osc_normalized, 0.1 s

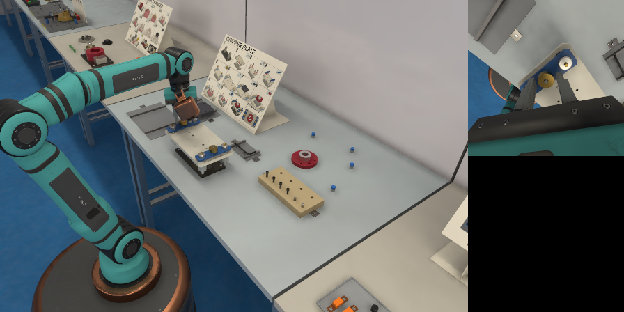R 379 179 972, 0 -1 -100, 96 -27 0, 38. Base. Camera 110 -1021 1700, 29 75 -59, 93 -37 -1

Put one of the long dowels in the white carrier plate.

[0.026, -0.051, 0.061, 0.000, 0.000, 0.014, 0.31, 0.000, 0.000, 0.000]
